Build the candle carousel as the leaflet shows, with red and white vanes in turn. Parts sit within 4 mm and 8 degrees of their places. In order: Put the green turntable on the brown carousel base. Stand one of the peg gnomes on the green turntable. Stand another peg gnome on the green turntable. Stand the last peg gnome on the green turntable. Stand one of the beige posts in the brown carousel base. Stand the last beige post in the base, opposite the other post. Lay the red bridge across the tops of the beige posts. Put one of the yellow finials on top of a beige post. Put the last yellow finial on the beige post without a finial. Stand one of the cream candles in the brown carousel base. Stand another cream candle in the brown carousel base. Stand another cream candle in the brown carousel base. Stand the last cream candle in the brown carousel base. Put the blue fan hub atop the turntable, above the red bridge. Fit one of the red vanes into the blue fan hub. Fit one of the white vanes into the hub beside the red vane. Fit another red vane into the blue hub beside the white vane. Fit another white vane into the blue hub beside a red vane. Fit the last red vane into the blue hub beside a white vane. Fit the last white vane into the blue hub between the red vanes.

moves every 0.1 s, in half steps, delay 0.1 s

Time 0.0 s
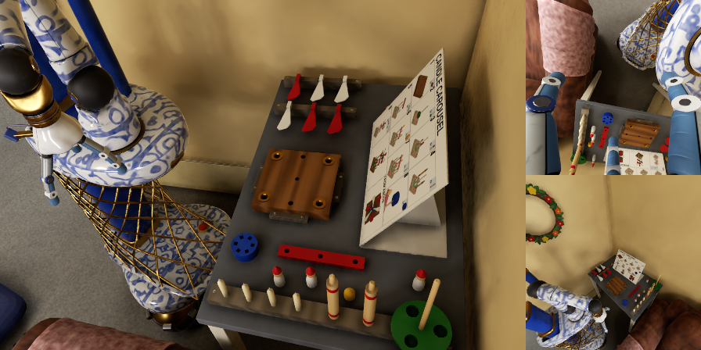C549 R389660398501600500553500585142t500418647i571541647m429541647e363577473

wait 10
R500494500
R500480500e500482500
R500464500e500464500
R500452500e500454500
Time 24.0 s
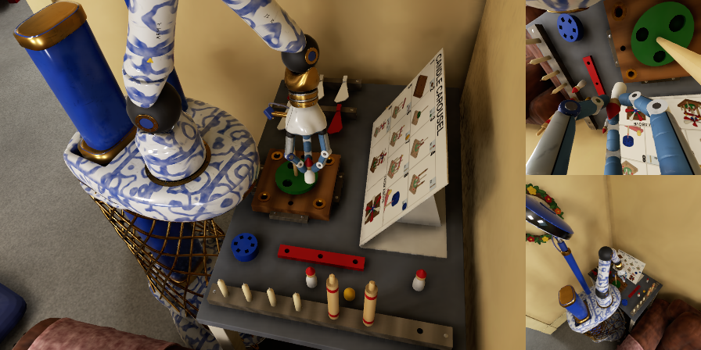C549 R505688415500595469585516549014t500486646i516509646m488507646e457565422

R537502606504484500500
R531508605
R512516591
R490524571
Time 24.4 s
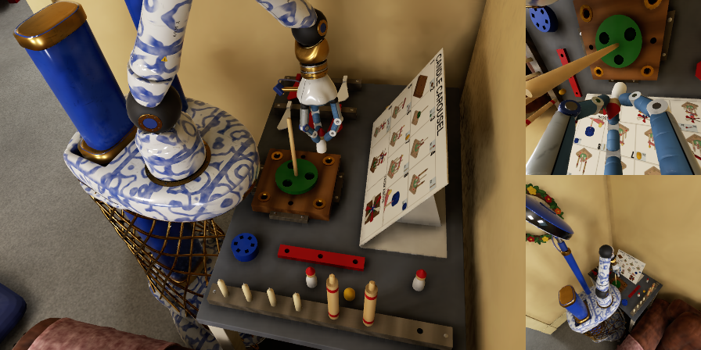C549 R513689438503596471578516561014t500486646i516509646m488507646e465568428

R460536541
R435546513
R421552489
R420554475
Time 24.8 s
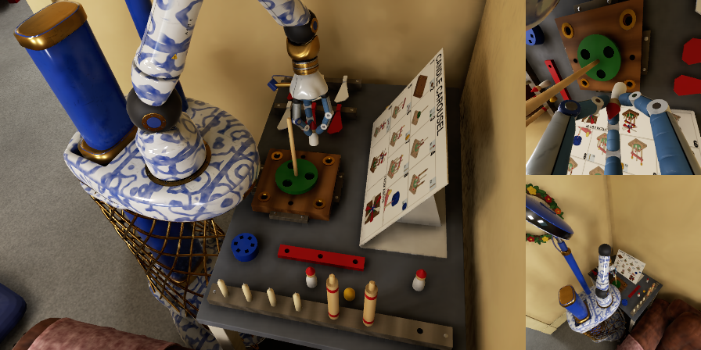C549 R506696448503596471578516561014t500486646i516509646m488507646e468570433

R442548477
R465536485500498500500
R487520493
hold
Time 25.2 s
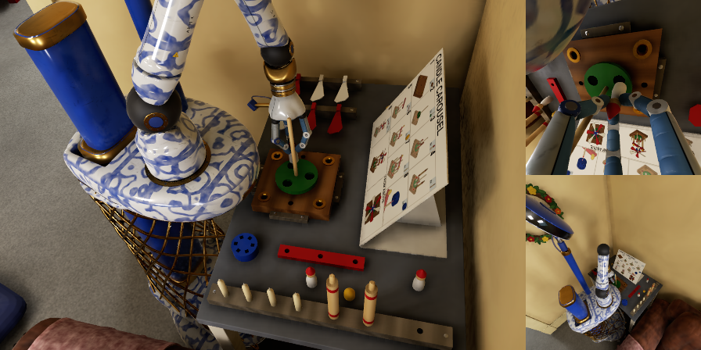C549 R494706444504596471578515561014t500486646i516509646m488507646e469572437

R500500498
hold
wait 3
R498502500
R496506500
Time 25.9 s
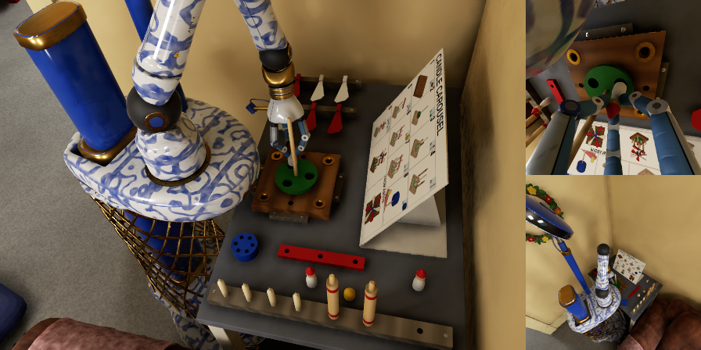C549 R493707443504596471578515561014t500486646i516509646m488507646e470572437

R496508498
R498510498
R498512500
R498512502
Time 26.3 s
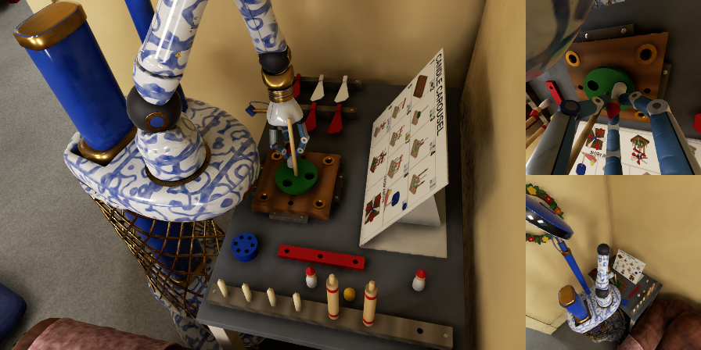C549 R493709443504596471578515561014t500486646i516509646m488507646e471573438

R500510500
R500506498
hold
hold
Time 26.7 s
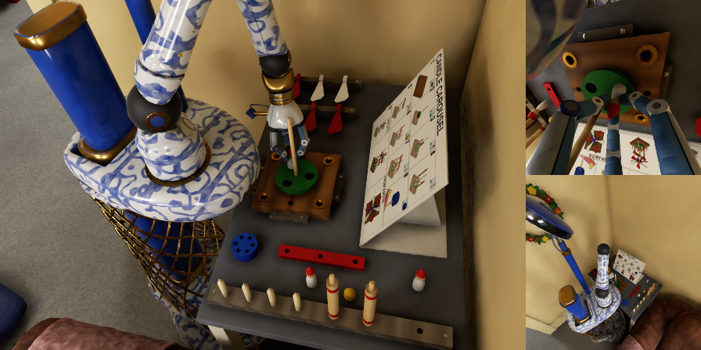C549 R492711443504596471578515561014t500486646i516509646m488507646e472574439

hold
Rt500505498i493496497m506496497
Rt500500499i499500500m501500500
Rt500499500i501500500m499500500
Rt500499500i501501500m499501500
Rt500498500i502501500m498501500
Rt500497500i502501500
Rt500491500i507504500m491505500
R500496500t500487500i511506500m487508500
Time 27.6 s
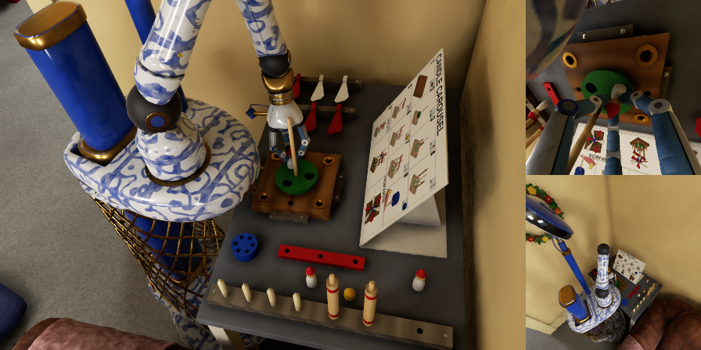C549 R492711443504596471578515561020t500482646i518510647m486508647e472574439

R500476500i508505500
R500450500i504503500
R500430500
R500418500
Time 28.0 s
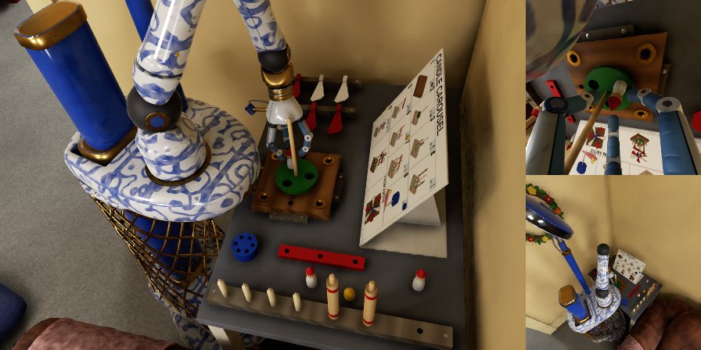C549 R493706443504596471578515561045t500470646i527515647m474515647e468571437

R500406500
R500394502
R502388504
R503388506500502502500
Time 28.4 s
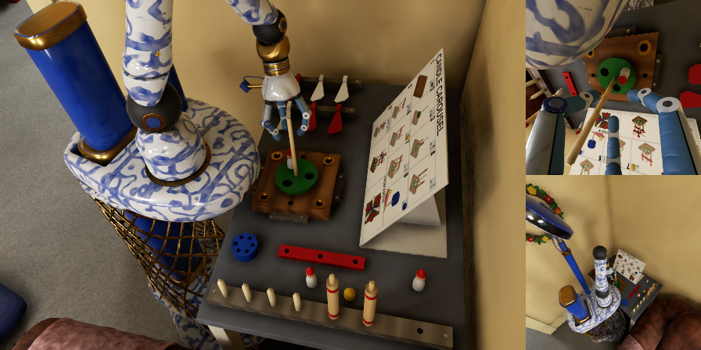C549 R493686443505596472578514562046t500469646i527516647m473516647e450563430

R505396508
R503414506
R500452496
R494490479
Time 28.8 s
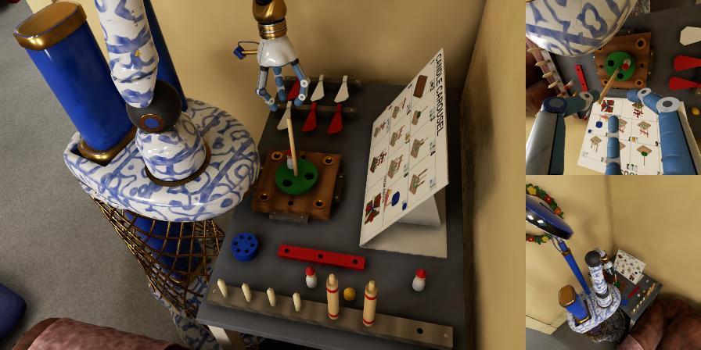C549 R493665445504596472578515561046t500469646i527516647m473516647e433560428

R484516448
R475526420
R472522401500506500500
R477514394498514500500
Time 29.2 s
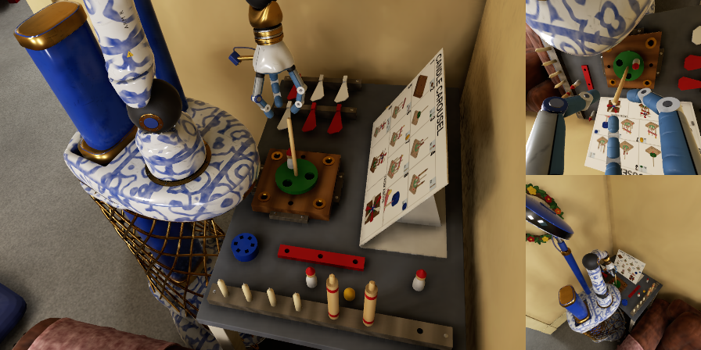C549 R490666435504596472578515561046t500469646i527516647m473516647e426559427

R485508388498528500500
R495502389496540500500
R506498388496546500500
R516494387496548502500
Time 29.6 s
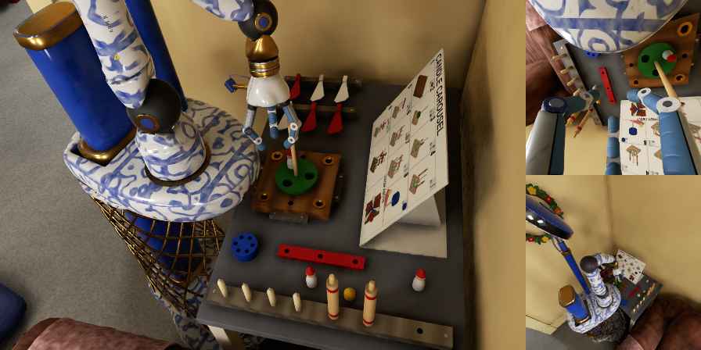C549 R487669412499596471588515546046t500469646i527516647m473516647e423559426

R524496388496548502500
R530500388494548499500
R533512390494548499500
R537526397494548499500
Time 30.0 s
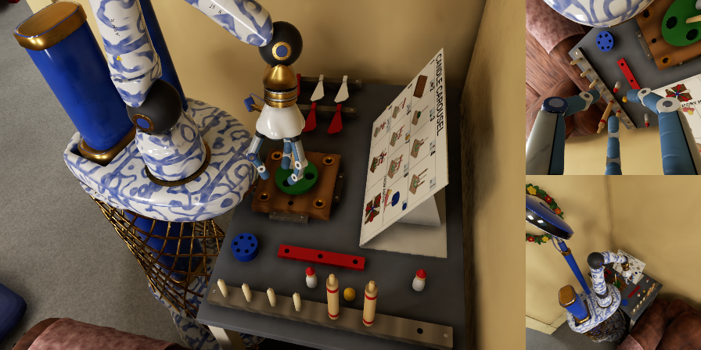C549 R490668389488595472598516514046t500469646i527516647m473516647e435560422

R536550407496548502500
R533572420496546500500
R527590440496546500500
R520600458496546500500
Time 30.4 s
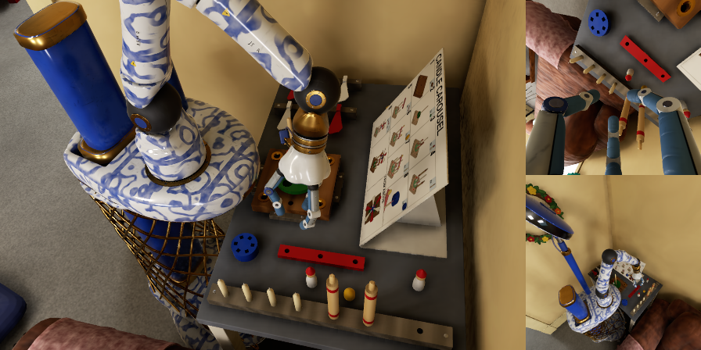C549 R497678370478595477596517480046t500469646i527516647m473516647e455565411

R514606473496542500500
R509608485496534500500
R505592492496520500500
R504568498498508500500
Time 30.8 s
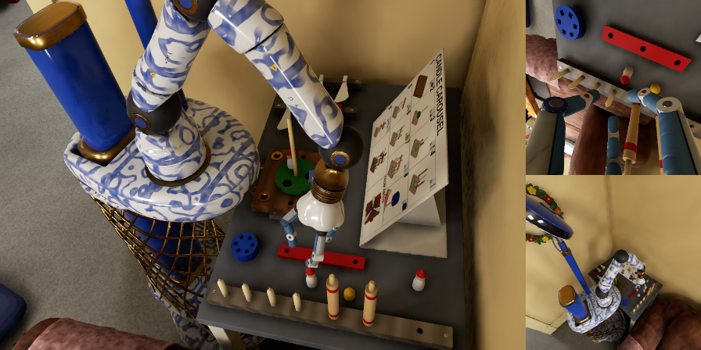C549 R500699364471594483586518452046t500469646i527516647m473516647e474577401

R502536500
R500514500500500498500
hold
hold
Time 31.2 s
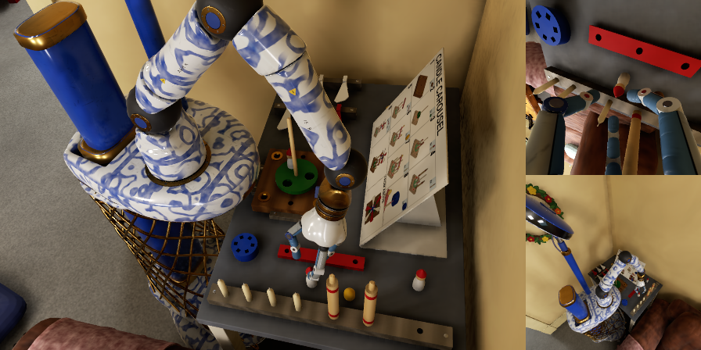C549 R500709363470594483584518448046t500469646i527516647m473516647e480583399

hold
R500522500t500502500i498498500m503498499
R498544502t500505500i496497500m505497499
R500552500i496497500m505497500
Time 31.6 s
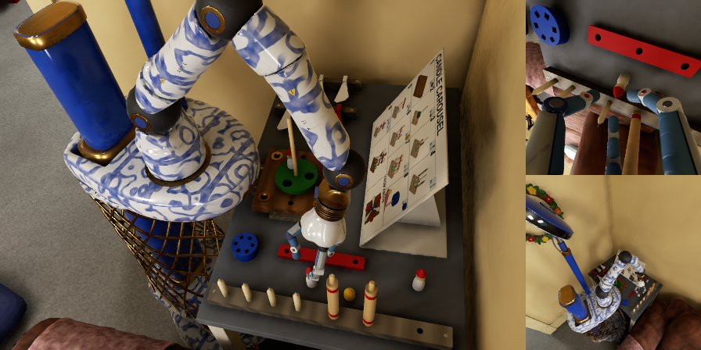C549 R500710363470594483584517448045t500470646i526515647m473516647e481584399

R500546500t500504500i495498500m504498500
R498528500t500504500i495498500m504498500
Rt500504500i495498500m504497500
Rt500504500i496497500m504497500
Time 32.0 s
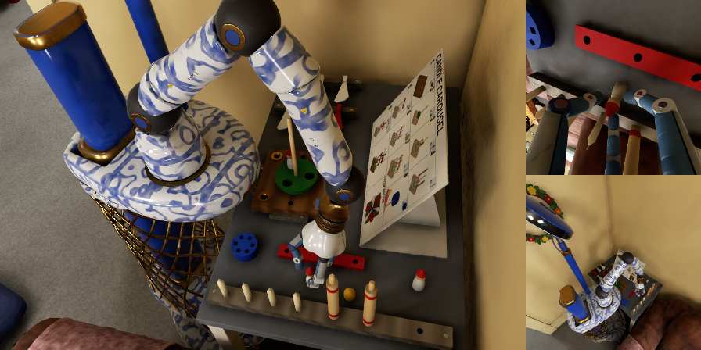C549 R500719363470594483584517448034t500475646i521513647m479513647e486590397

R500500502t500504500i496497500m504497500
Rt500504500i496497500m504498500
Rt500504500i495497500m504498500
Rt500504500i495497500m504498500
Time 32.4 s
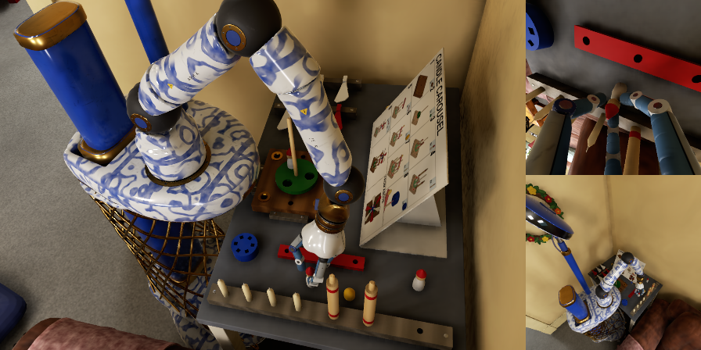C549 R500720364470594483584517448023t500480646i517509647m483510647e487590397

R500498500t500504500i495497500m505497500
R500492500t500501500i498499499m502499499
R500484500t500504498i493496496m507496496
R500474500t500508496i488493493m512493493
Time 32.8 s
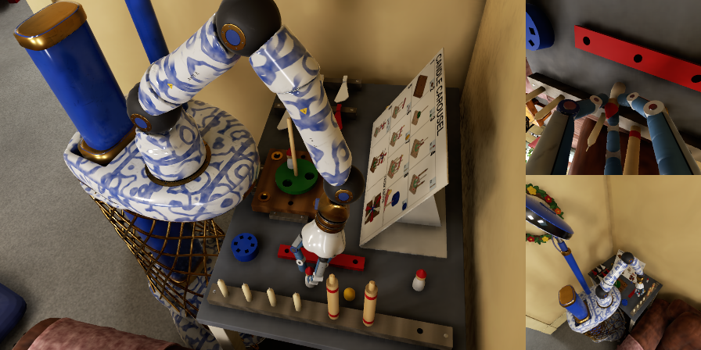C549 R500719364470594483584517448017t500483647i514508648m485508648e486589397

R500470500t500511494i486492491m514492492
R500480500t500510495i486493492
hold
hold
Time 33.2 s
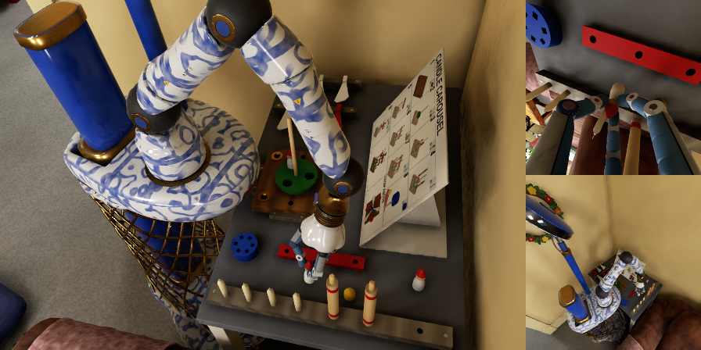C549 R500714364471594483584517449015t500484646i512507646m487508646e483586398

hold
R502494524
R506490553
R510486577
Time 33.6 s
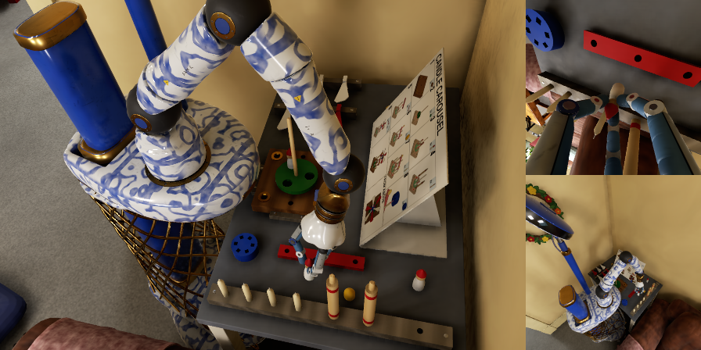C549 R500713367471594483584517449015t500484646i512507646m486508646e483585399

R512486589500502500500
R512486597500512498500
R512484599502526498500
R511484601502538498500
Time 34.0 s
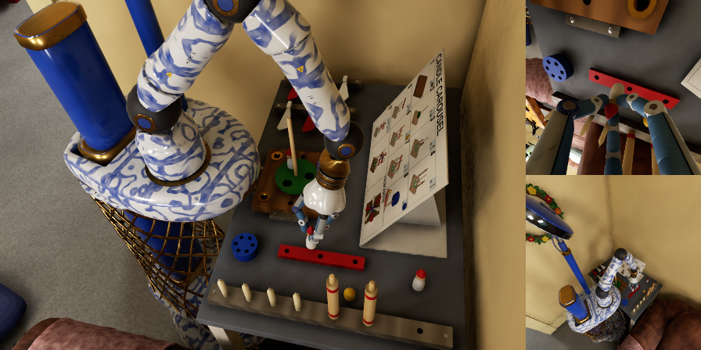C549 R503711386471594484581516444015t500484646i512507646m486508646e483582409

R512484599502544496500
R510484599503548494500
R508484599503548494500
R501482600502546496500
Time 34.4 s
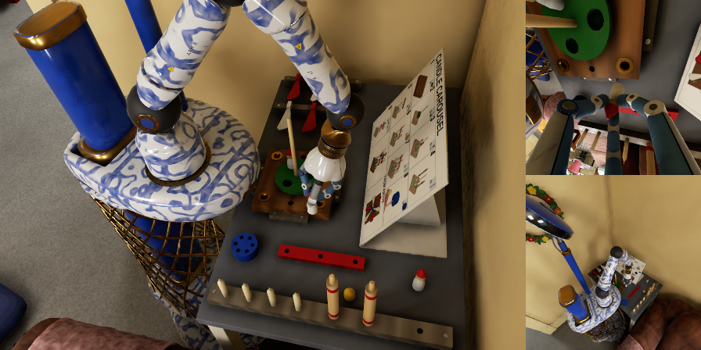C549 R505707407470595495560514421015t500484646i512507646m486508646e481579417

R498484598502540496500
R496488590502526498500
R493496578
R496508552
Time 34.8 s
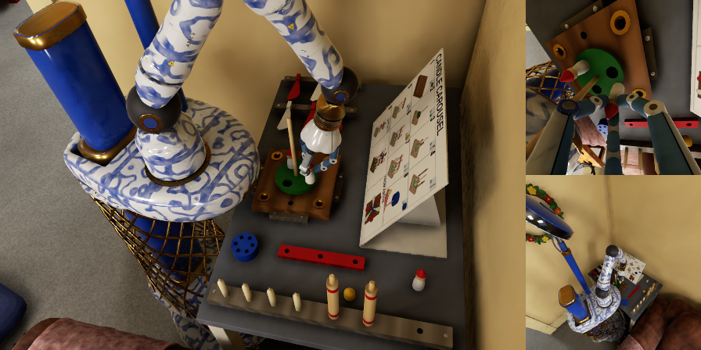C549 R504704427472596502540514410014t500484646i512507646m486508646e478576424

R496516526
R499512508
hold
R500500500
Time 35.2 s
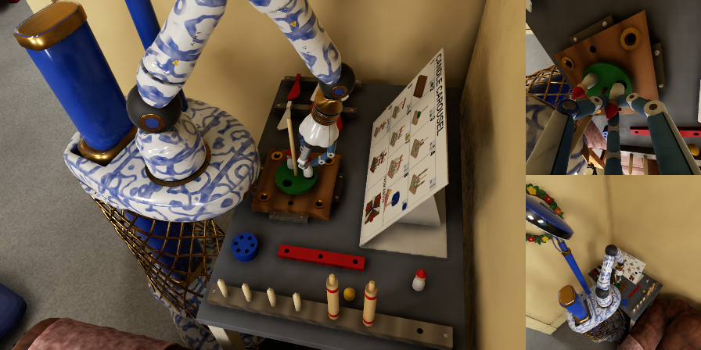C549 R504707432471596503540515410014t500484646i512507646m486508646e479577427

R500500500500500498500
hold
hold
hold
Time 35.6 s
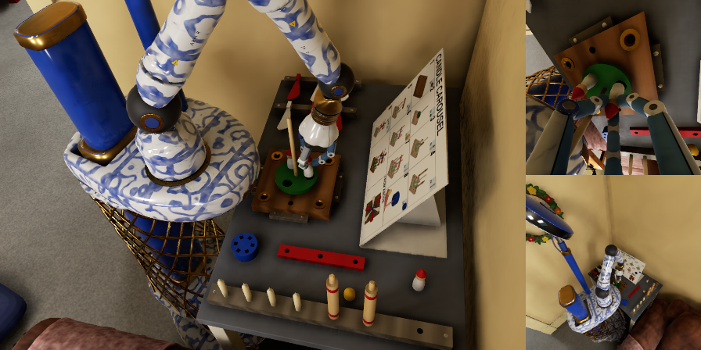C549 R504707432472596503540514410014t500484646i512507646m486508646e479577427

R500502498
R502504498
R504508498i487493493m512491493
R504510500
R500510500
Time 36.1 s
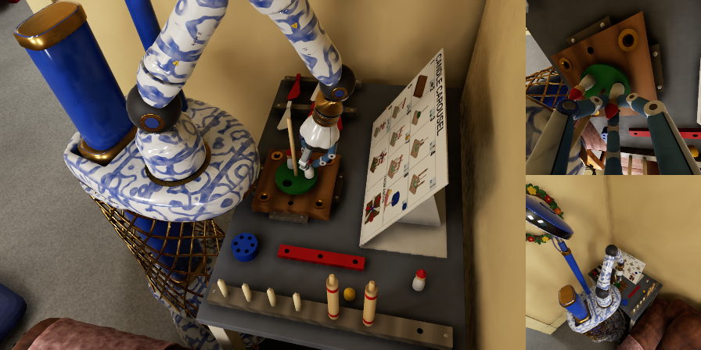C549 R505708432472596503540514410015t500484646i512507646m486508646e480578427

R500510500
R500510500t500508496i490494494m511493494
R500508500t500506497i492495495m509494495
hold
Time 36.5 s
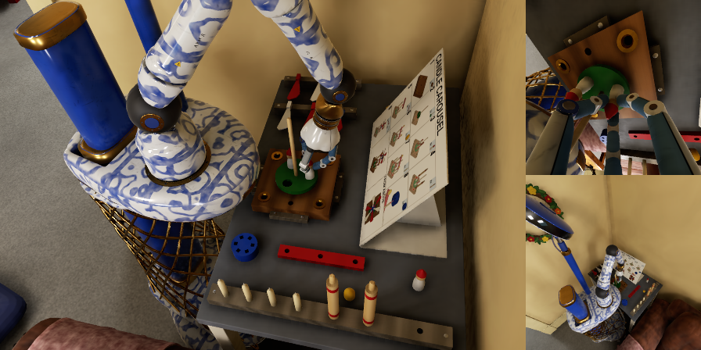C549 R505710432472596503540514410015t500484646i512507646m486507646e482579427

hold
Ri492496496
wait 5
Rt500504499i495497498m505497498
Rt500501500i499500500m501499500
Rt500499500i501500500m499500500
Rt500499500i501501500m499501500
Rt500498499i502501499m498501499
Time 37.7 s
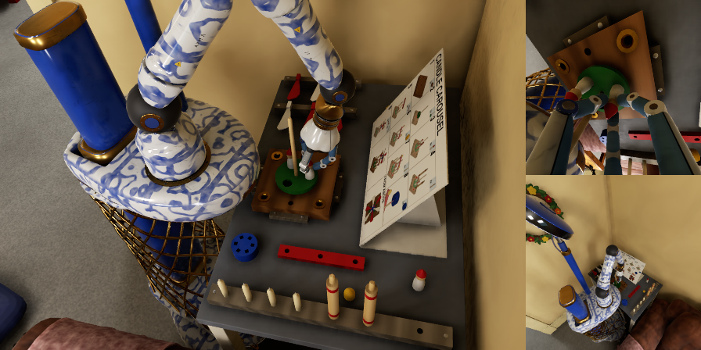C549 R505710432472596503540514410017t500482646i514507647m485508647e482580427

Rt500497500i502501500
Rt500492500i508505500m493504500
R500496500t500488500i512507500m489507500
R500474500t500491500
